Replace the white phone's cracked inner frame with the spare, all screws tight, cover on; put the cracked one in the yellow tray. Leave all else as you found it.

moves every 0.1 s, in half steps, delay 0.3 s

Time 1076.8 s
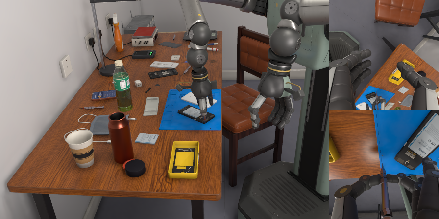C530 R525671542508600499513500599005t500487629i523581644m500510631r477581644e515567611 L563636464484598493411483458053t500536645i523466646m500466646r477466646e641552442

hold
R503500502
hold
hold
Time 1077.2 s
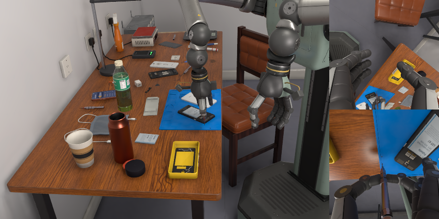C530 R525671543508600499513500599005t500487629i523581644m500510631r477581644e515567611 L563636464484598493411483459053t500536645i523466646m500466646r477466646e641552442

hold
hold
R494492538500464500500
R488488574500428500500
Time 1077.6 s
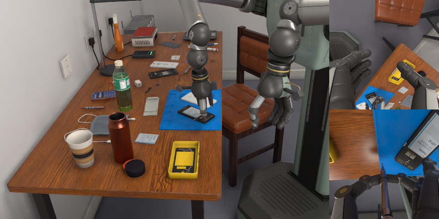C530 R526671543509600499513500599005t500487629i523581644m500510631r477581644e515567611 L563636464484598493411483458053t500536645i523466646m500466646r477466646e641552442

R485486589500416500500
R486488587500416500500
R487496581500414500500e508470545
R488504574501414498500e503488541
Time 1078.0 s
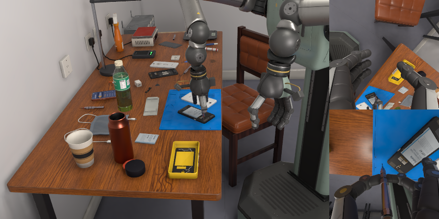C530 R523670555508600502471500596005t500487629i523581644m500510631r477581644e516562619 L563636465484598493411483459053t500536645i523466646m500466646r477466646e641552442

R489506570501414498500e499506546
R490508568500414500500e495516551
R492510553500414500500e495518539
R497510533500420500500
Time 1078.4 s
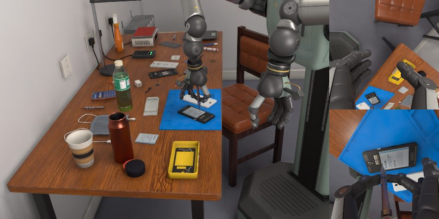C530 R521670571505600507419500559005t500487629i523581644m500510631r477581644e516559630 L563636464484598493411483458053t500536645i523466646m500466646r477466646e641552442

R499506513500450500500
R501500503502482501500
hold
hold
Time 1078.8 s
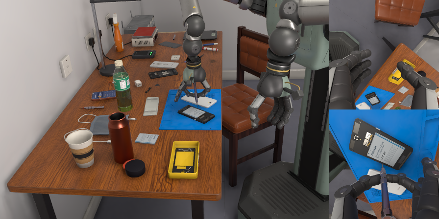C530 R519672579501600509400500509005t500487629i523581644m500510631r477581644e516561636 L563635465484598493411483459053t500536645i523466646m500466646r477466646e641552442

R501500503
hold
hold
R499500502
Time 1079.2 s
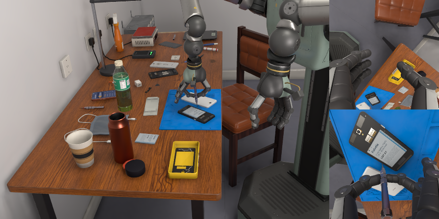C530 R519672579500600509400499508005t500487629i523581644m500510631r477581644e516561635 L563636464484598493411483459053t500536645i523466646m500466646r477466646e641552442

hold
hold
hold
hold
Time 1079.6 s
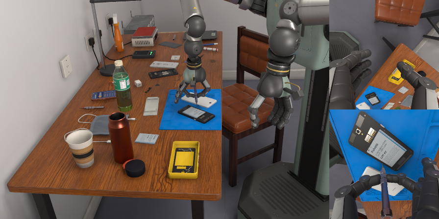C530 R519673579500600509400499508005t500487629i523581644m500510631r477581644e516561635 L563636465484598493411483459053t500536645i523466646m500466646r477466646e641552442

hold
R503500499498500499500
R504500498
R501502498
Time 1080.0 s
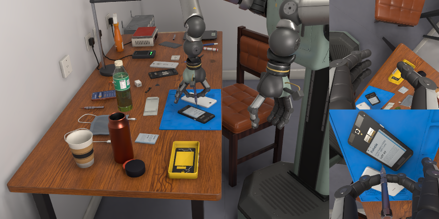C530 R519673579500600509400499508005t500487629i523581644m500510631r477581644e516561635 L563636465484598493411483459053t500536645i523466646m500466646r477466646e641552442

R499502502
hold
R499500506
R497500505
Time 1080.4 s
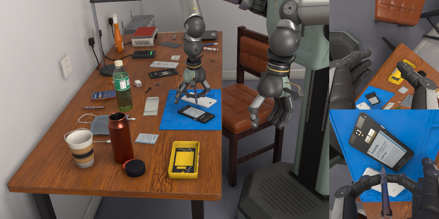C530 R519673579501600509400500508005t500487629i523581644m500510631r477581644e516562635 L563636465484598493411483459053t500536645i523466646m500466646r477466646e641552442

R497498505
R497498505
hold
R500500504
